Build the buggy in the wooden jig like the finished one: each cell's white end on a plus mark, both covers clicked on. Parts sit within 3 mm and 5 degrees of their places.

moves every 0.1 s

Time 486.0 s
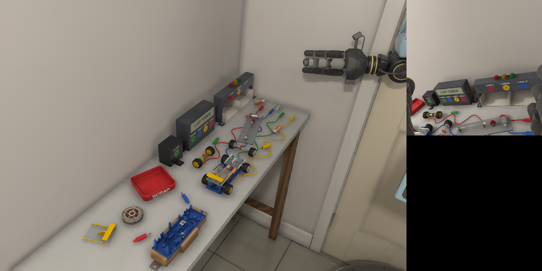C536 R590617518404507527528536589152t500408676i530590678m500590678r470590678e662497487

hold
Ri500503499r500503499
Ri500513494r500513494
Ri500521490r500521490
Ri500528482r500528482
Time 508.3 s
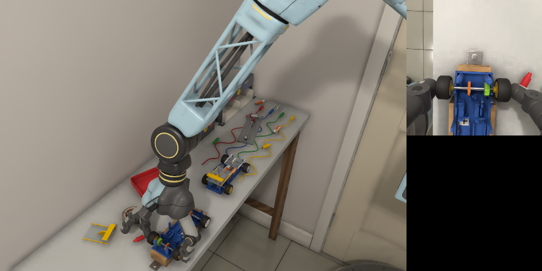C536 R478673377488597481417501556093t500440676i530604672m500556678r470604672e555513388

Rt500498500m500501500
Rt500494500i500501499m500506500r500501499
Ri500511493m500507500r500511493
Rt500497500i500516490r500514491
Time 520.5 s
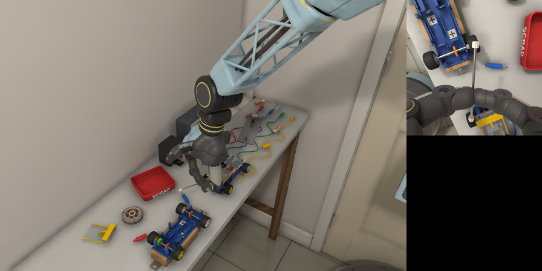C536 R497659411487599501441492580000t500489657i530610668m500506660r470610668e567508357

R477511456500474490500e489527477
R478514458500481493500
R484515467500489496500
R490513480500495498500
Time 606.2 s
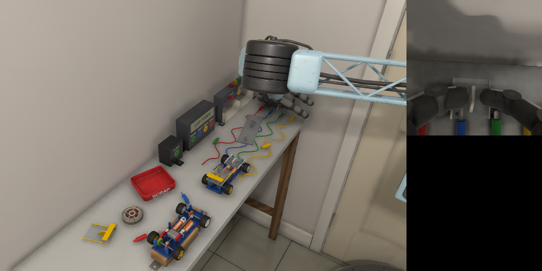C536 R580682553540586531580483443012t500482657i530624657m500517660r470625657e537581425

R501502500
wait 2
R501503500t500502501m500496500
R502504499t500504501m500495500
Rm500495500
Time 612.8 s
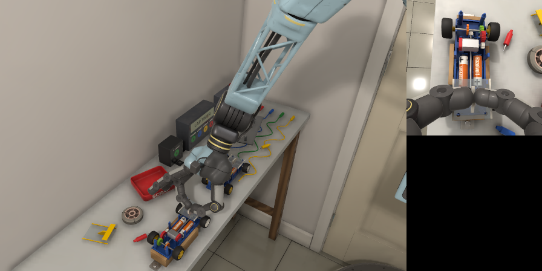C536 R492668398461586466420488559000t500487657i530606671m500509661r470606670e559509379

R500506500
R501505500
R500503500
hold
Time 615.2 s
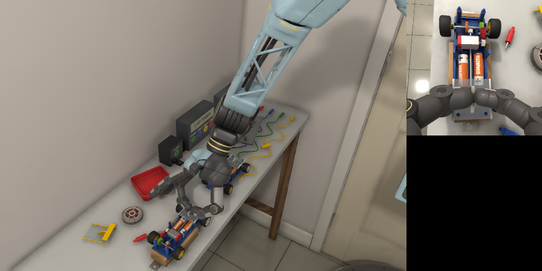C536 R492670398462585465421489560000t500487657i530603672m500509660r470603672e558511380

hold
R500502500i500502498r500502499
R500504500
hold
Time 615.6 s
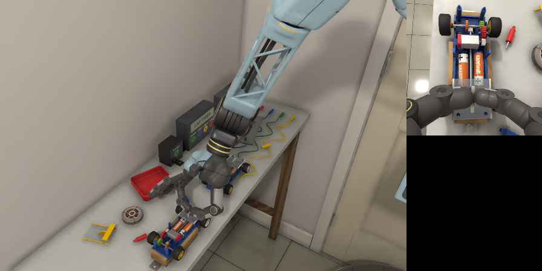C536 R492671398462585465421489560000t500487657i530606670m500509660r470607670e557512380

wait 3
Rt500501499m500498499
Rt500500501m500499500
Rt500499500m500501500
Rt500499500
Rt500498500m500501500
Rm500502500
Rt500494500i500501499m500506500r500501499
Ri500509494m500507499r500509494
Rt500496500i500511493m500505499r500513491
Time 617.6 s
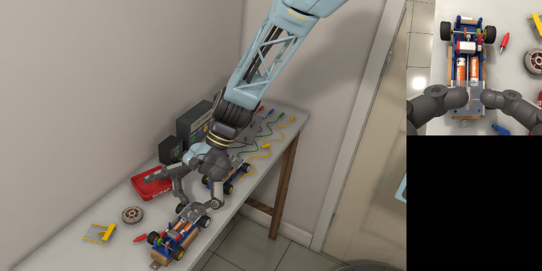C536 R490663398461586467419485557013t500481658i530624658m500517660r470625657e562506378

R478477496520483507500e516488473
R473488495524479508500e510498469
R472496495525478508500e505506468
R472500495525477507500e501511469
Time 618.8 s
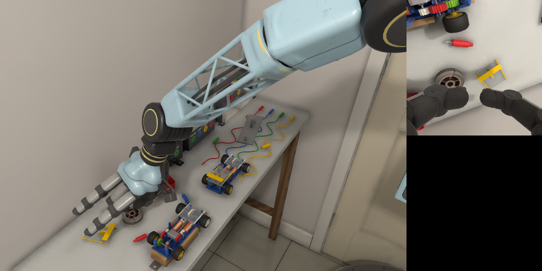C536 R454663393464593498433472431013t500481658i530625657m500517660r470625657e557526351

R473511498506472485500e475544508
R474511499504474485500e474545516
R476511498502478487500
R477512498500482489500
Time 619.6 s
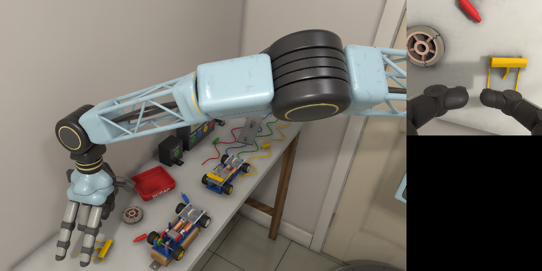C536 R435673391499600494476494403013t500481658i530625657m500517660r470625657e539561367

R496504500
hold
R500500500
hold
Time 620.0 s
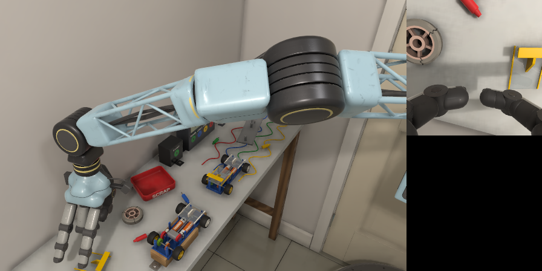C536 R434674391499600493476493403013t500481658i530625657m500517660r470625657e539562368

hold
hold
R503495499500503501500
R506490497500507501500
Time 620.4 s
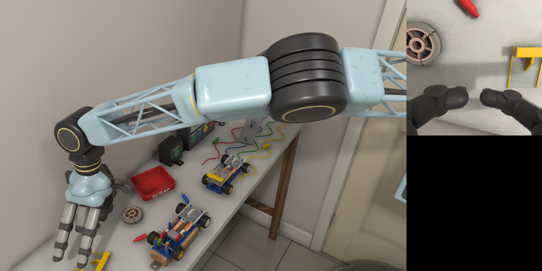C536 R435673391498600493473493404013t500481658i530625657m500517660r470625657e539561367

R508488494500515502500e508484481
R507490493501523503500
R508491492500529504500
R507491493499533505500
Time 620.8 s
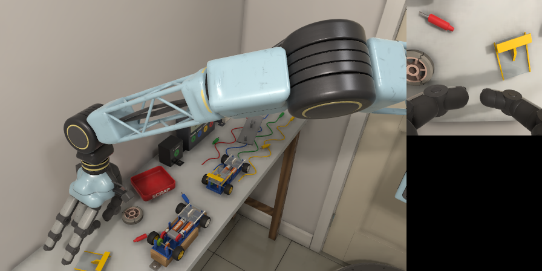C536 R438668387490599495440490420013t500481658i530625657m500517660r470625657e543553358

R507491493498534505500e513487474
R506493492497534505500e513491474
R505493491496534505500e513491476
R505493492495534505500e512492478
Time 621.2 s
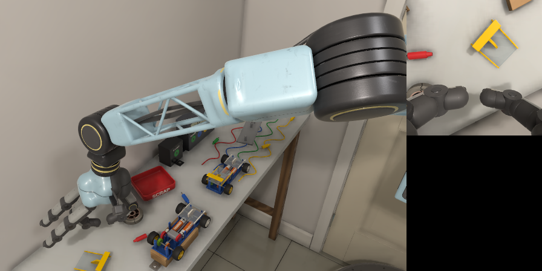C536 R440665384481598497410481462013t500481658i530625657m500517660r470625657e549548347

R504493491495534504500e511495480
R504494490494534503500e510497482
R502494490493534502500e508500484
R501494490492533501500e507502486
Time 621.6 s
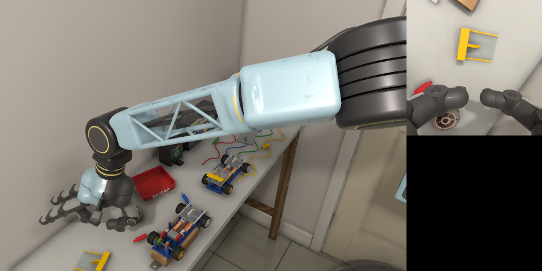C536 R441663381476597498403476507013t500481658i530625657m500517660r470625657e553547339

R500496489492533500500e505505488
R499497490492534499500e504508489
R498498489493533498500e501513490
R497500490494532496500e499518492
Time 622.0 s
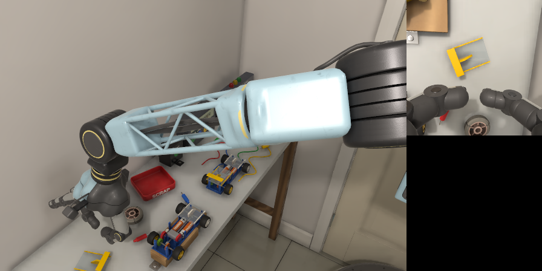C536 R440662376477597499419481556013t500481658i530625657m500517660r470625657e555550334

R495502491495532495500e498526492
R495504491496532495500e496527495
R495505492497531495500e495523500
R495506494499531495500e493522504
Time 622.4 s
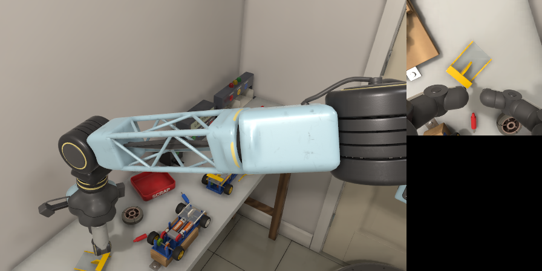C536 R438663372486599503459491591013t500481658i530625657m500517660r470625657e553561333

R496508495500531494500e493525506
R496509495500531495500e490526509
R496509497501531495500e491525512
R496511498502531496500
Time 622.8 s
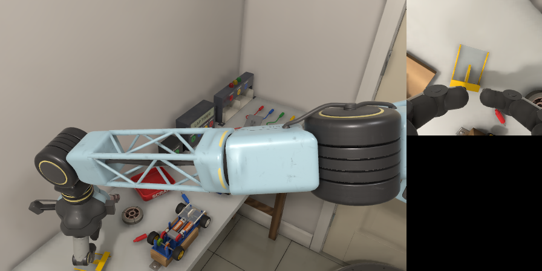C536 R437667370496600508499492600013t500481658i530625657m500517660r470625657e549572336

R497513497502527496500
R498513498502520497500
R499511499502513498500
R500508500501507499500
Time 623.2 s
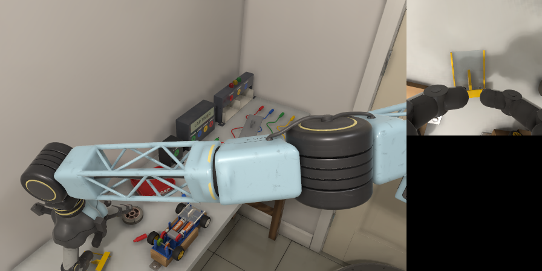C536 R436673369504599512531487594013t500481658i530625657m500517660r470625657e546580343

R500505500
hold
hold
hold
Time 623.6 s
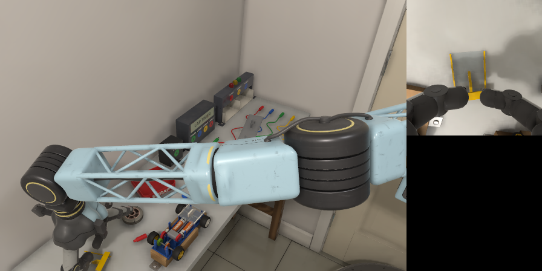C536 R436674369504599512532487594013t500481658i530625657m500517660r470625657e545581343

R500509500
R500518500
R500520501
R500515501e500512501
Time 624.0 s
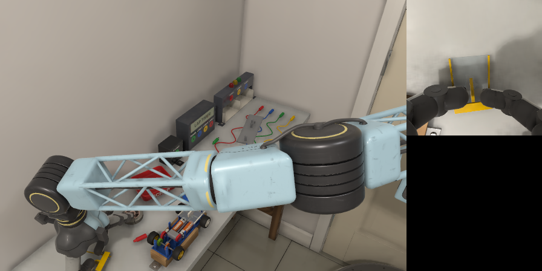C536 R436680369504599512531487594013t500481658i530625657m500517660r470625657e545584345

R500509500
R500506500
hold
hold
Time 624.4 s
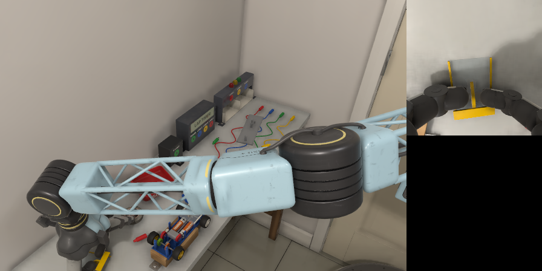C536 R436682369504599512531488594013t500481657i530625657m500517660r470625657e545587345

R500501500t500500501
R500501500500501500500
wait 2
Rt500501501m500499500
Rt500504500m500495500
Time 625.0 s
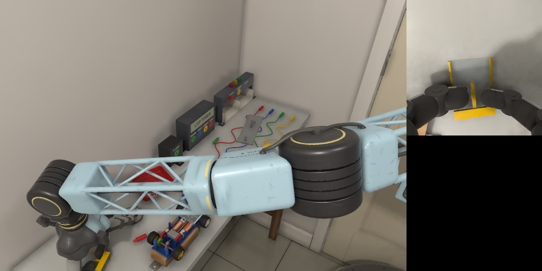C536 R436682369504599511532488594012t500482657i530625657m500517660r470625657e545587345

hold
Rt500504500m500495500
Rt500503501m500495500
Rt500503501m500495500
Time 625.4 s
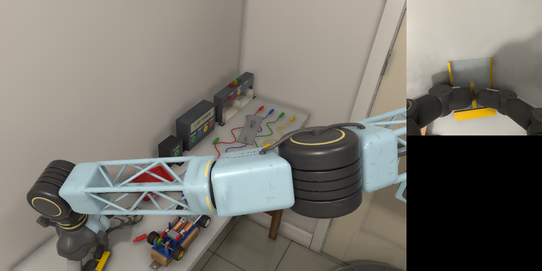C536 R436683369504599512532488594001t500486658i530625657m500511660r470625657e545587345

Rt500498501m500499500
Rt500500499i500499501m500498498r500498502
Rt500502498i500493506m500495496r500495505
Rt500503498m500493496r500493506
Rt500503498i500492506r500492507
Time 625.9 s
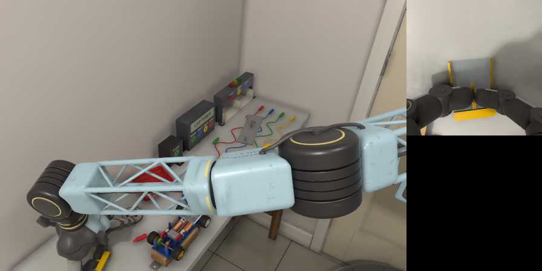C536 R436683369504599512532488594000t500486657i530620661m500510659r470621660e545587345

Rt500504498i500492506r500492506
Ri500492506r500492506
R501499500i500492505r500492506
R501497500i500492505r500492505
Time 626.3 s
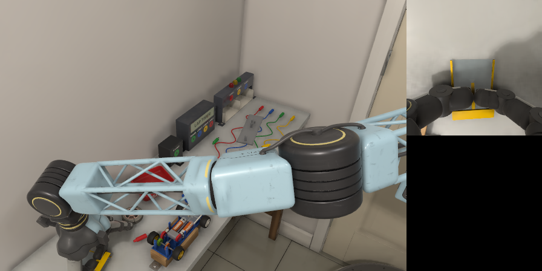C536 R436682369504599512532488594000t500487657i530610668m500509659r470611668e545587345

R500493500t500503499i500492505m500495498r500493505
R500487500500499500500t500502499i500492505m500498499r500498501
R501477501499494502500t500501500i500494503m500498500r500500499
R502468501498488503500i500499500r500505496
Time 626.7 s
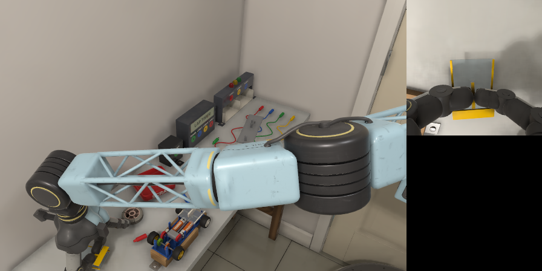C536 R436675369502599511526489596000t500487657i530601673m500510660r470604673e546582342

R503468501498479505500i500503498m500497499r500508494e512459481
R503474501499472507500t500503499i500503499m500496498r500509494e513458480
R504479500499469507500t500503498i500499501m500495497r500506496
R504481500501469508500t500504498i500494503r500503498
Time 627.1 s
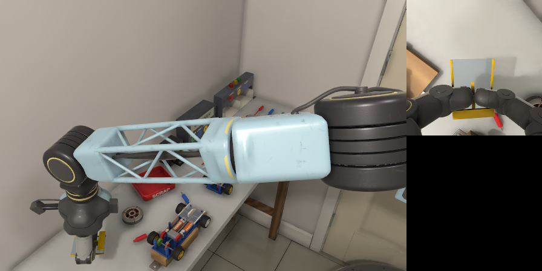C536 R437664369488599506486492599000t500487657i530603672m500510660r470608670e551565335

R504484501502470508500i500495503m500494497r500501499
R504485501503470508500t500504498i500495502m500494497e513470491
R504486501504470508500i500496502m500493497r500501499e512472493
R505487501505471508500e512470496
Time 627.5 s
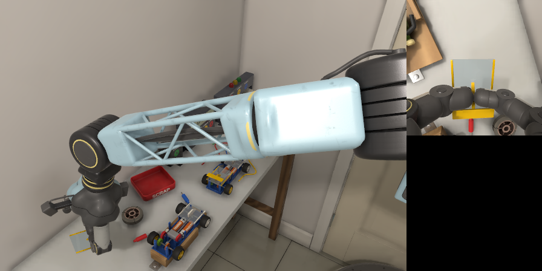C536 R438658370473596502446483582000t500487657i530597675m500509660r470604673e557551331

R506486501505472508500t500504498i500498501e511469500
R506487501506473508500
R507488502507474508500
R507488502508474508500
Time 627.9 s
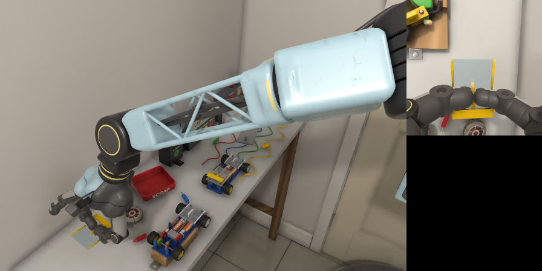C536 R440653370463593498423470557000t500487657i530596676m500509660r470603673e562537332

R508488503510473507500e506457526
R510488502511471506500e505449542
R512488503512470506500e504450551
R513490503514470505500e505457551
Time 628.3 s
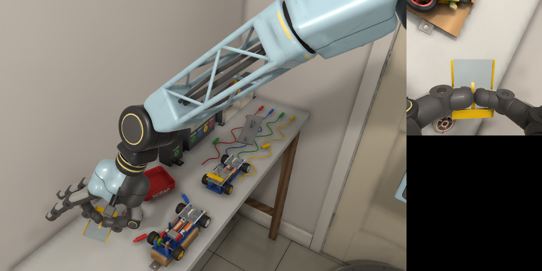C536 R445648371454588496412454508000t500487657i530596676m500509660r470603673e564517348

R514491502515469504500e505468541
R516494503515468502500e506478528
R517497503516468500500e505484520
R516500503516469499500e504488515
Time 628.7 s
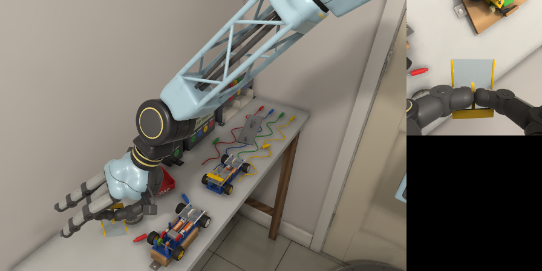C536 R452646372453588494422456455000t500487657i530596676m500509660r470603673e566506362

R516502503516469498500e502493510
R515503504515469496500e501496507
R515505504514468494500e499499505
R514506504513468493500
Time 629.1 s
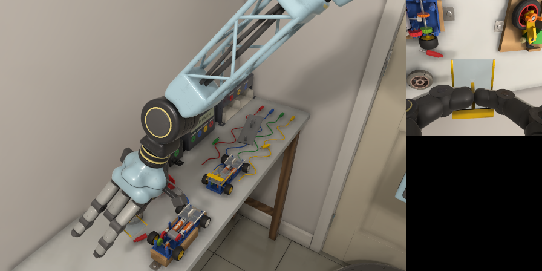C536 R458647373460591494447472420000t500487657i530596676m500509660r470603673e567503366

R514507503512468491500
R513507503511468490500
R512508503509468490500
R512508503507468491500e492507511
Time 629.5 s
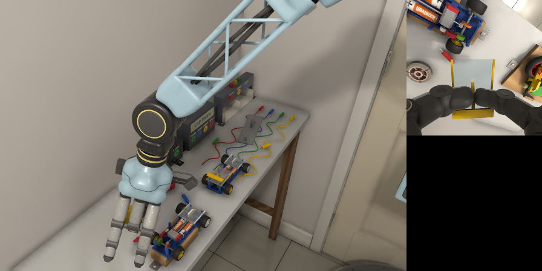C536 R464651374475597494490491401000t500487657i530596676m500509660r470603673e565505370

R512508503506467491500e491508512
R512509503505466490500e489509514
R511510503503467490500e488511516
R513512503501467490500e487513516
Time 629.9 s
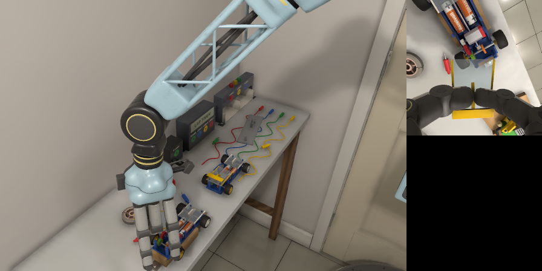C536 R470656376495600493545496411000t500487657i530596676m500509660r470603673e560509375

R514513503500468490500
R515514503499472491500
R515516504498480494500
R513515503498487496500
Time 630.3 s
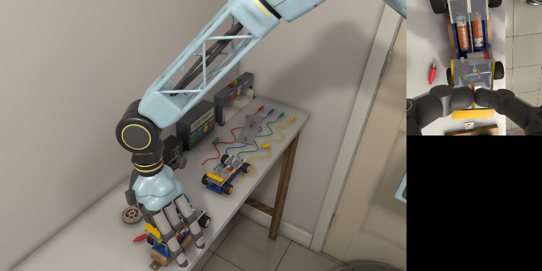C536 R477662377508599492574489434000t500487657i530596676m500509660r470603673e556514382

R509511501499494498500
R504506500500498499500
R502502500i500499500m500495498
Rt500503499i500501499m500497499r500506496
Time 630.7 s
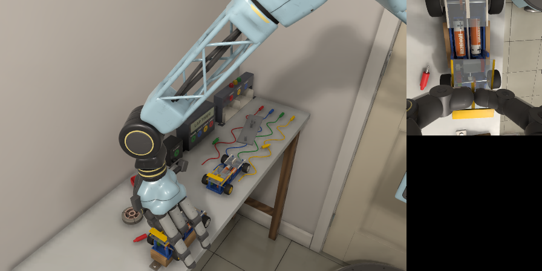C536 R478665377510599493577487437000t500487657i530595676m500509660r470603673e554515383

Rt500502499i500506497m500498499r500508495
Ri500509496r500509494
R501500500500500501500i500509496r500509494
R501501500500497502500i500506497
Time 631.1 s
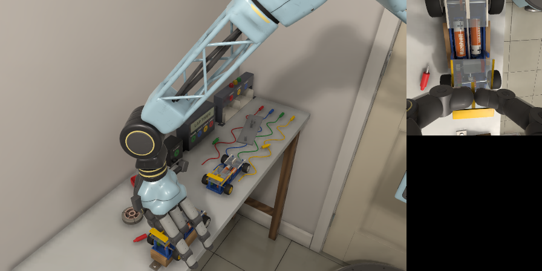C536 R479665377509599493577488437000t500487658i530604672m500510660r470611669e554515383

R502503500501494504500
R502505500
R501507500i500502499r500502498
R500507501500499500500
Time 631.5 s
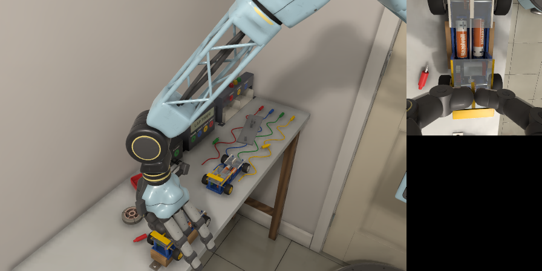C536 R479667377507600494580491441000t500487658i530606671m500510660r470613667e555515383

R500506501
hold
hold
R500500500
R500502500
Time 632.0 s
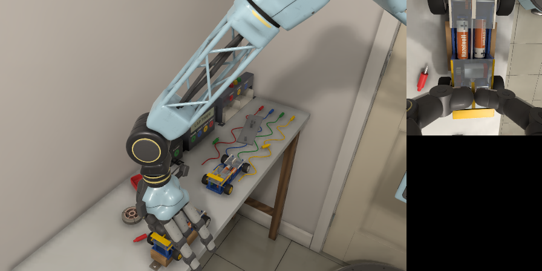C536 R479668377507600494581491442000t500487658i530607670m500510660r470610669e554516383

R500505500
R500507500m500497499r500505496e498504497
R500508500t500503499i500499500m500496499r500504497e498504497
R501508500i500497501m500495499r500503498e498504499
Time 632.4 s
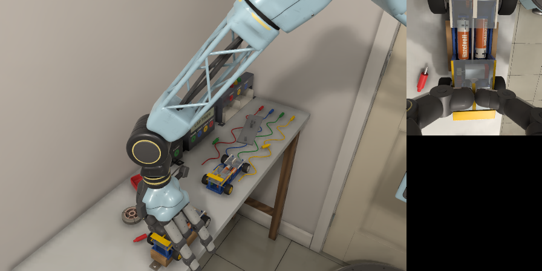C536 R479669377506600494581491442000t500488656i530607670m500510659r470609669e553517383

R501508500i500495502m500494498r500501499e498504500
Rt500503500i500493504m500493498r500500499e498504500
Ri500492504m500492497r500499501
R501503499i500493504
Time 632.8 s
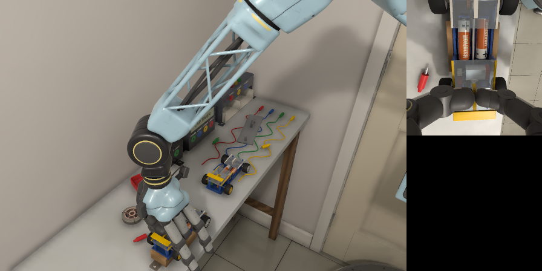C536 R479670378505600494581492442000t500488656i530600674m500510659r470606672e554517383

R501499499
R501497500i500497501r500502498
R501495500
hold
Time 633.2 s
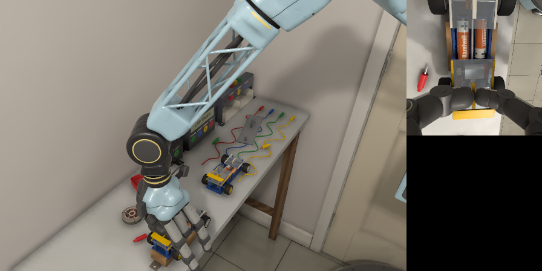C536 R479668378506600494581491442000t500487657i530595676m500510660r470604673e554516383

R500497500t500505498
hold
hold
hold
R500500499t500503498m500494497r500505497
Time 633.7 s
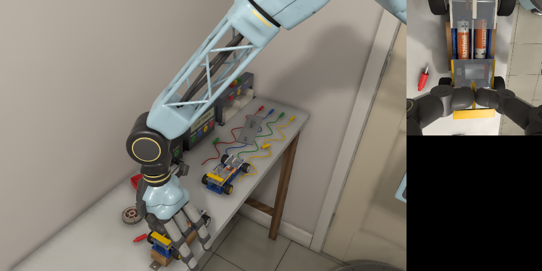C536 R479668378507600494581491442000t500488658i530595676m500510661r470602674e554516383

R500501499t500501499m500498499r500502499
R500501500t500499500m500501500r500501500
R500500500
R500494500t500499500
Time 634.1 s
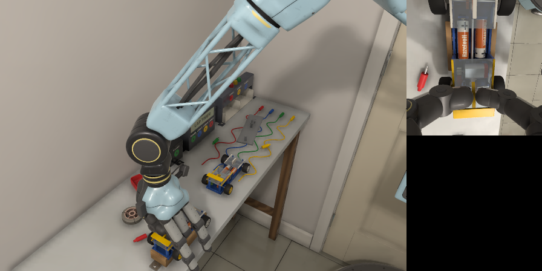C536 R479668377507600494581491442002t500486658i530595676m500511661r470602674e554516383

R501487500500500501500t500499500m500501499r500499501
R503476501500500503500t500496500i500505498m500504500r500503498
R506468501500500505500t500493500i500515492m500507500r500512492e521471498
R511463501501501510500t500490500i500517491m500509500r500514490e531461497
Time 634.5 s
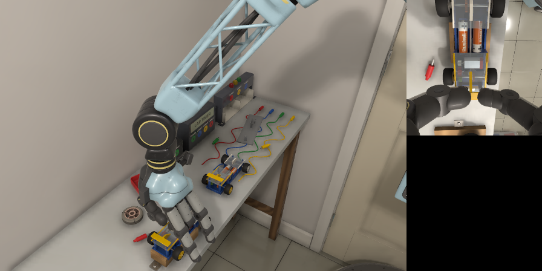C536 R480657378500600494581496441010t500482658i530603672m500515661r470606671e560508383

R515462501501501514500t500488501i500516490m500511499r500512492e539455498
R517461501501500517500t500487502i500515490m500512500r500513490
R518462501502500517500t500487501i500513491m500512500
R517466501502501515500t500487502i500510492m500512501r500509492
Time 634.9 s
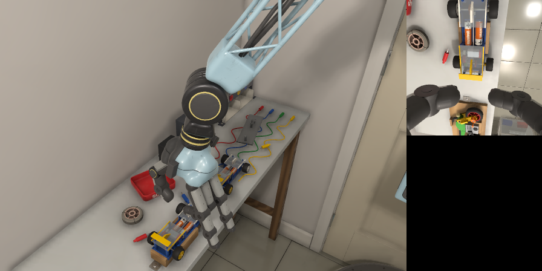C536 R487641378475597496579518441037t500469659i530622660m500529661r470620661e578489383

R513474501501501510500t500487507m500512506r500505495
R508484502500500504500t500488511i500503497m500512511
R504494501t500487515i500505496m500507513
R503499500500500500500t500488512m500511512
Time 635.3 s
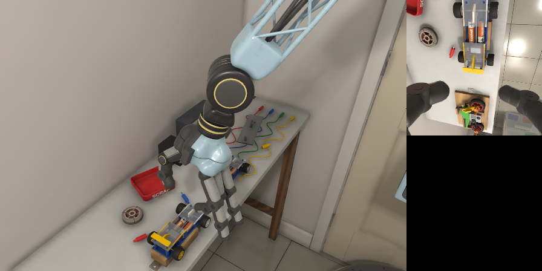C536 R490635379469595497577523440065t500454671i530623658m500542673r470624657e587481384

Rt500491507i500503497m500509507
hold
hold
hold
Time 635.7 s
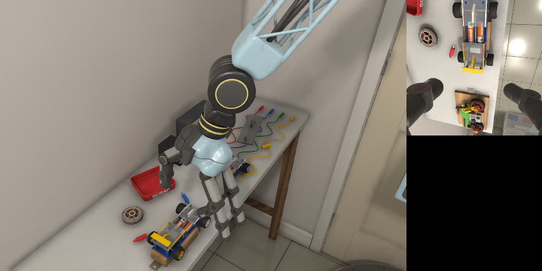C536 R491635378469595497577523440081t500446677i530625657m500550678r470624657e587481383

hold
R500500501
hold
hold
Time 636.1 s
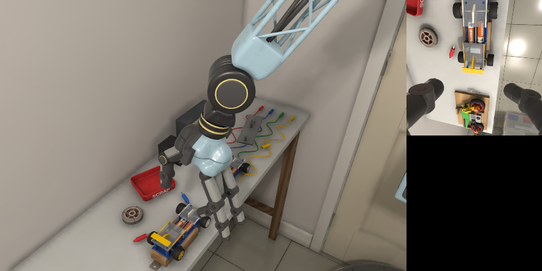C536 R490635379469595497577523440080t500447676i530625657m500550678r470624657e587481383

hold
hold
hold
hold
